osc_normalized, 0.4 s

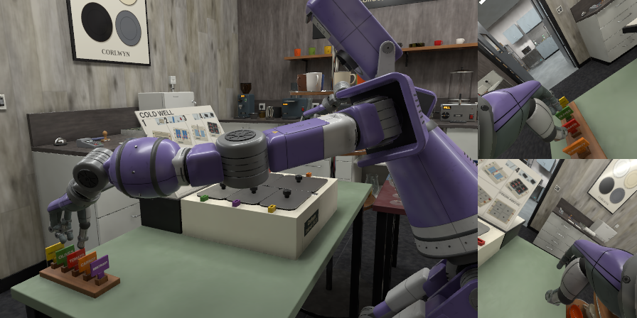R 435 -401 243, 17 -2 -99, 98 -9 17, 32, tips 16 15 124, 15 80 125, 6 44 75, -10 40 66. L 646 556 103, 13 0 -99, -99 -3 -13, 34, tips 15 -22 125, 23 -71 126, 6 -71 125, -10 -40 66. Base. Camera -66 983 426, 51 -84 -19, -85 -52 -2

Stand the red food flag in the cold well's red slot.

[0.000, 0.000, 0.000, 0.000, 0.000, 0.000, 0.33, 0.000, 0.000, 0.000, 0.000, 0.000, 0.000, 0.000, 0.000, 0.000, 0.000, 0.000, 0.000, 0.000, 0.001, -0.087, 0.000, 0.000, 0.000, 0.53, -0.001, -0.039, 0.000, 0.000, 0.039, 0.000, 0.000, 0.032, 0.000, 0.000, 0.000, 0.000, 0.000, 0.000, 0.000]
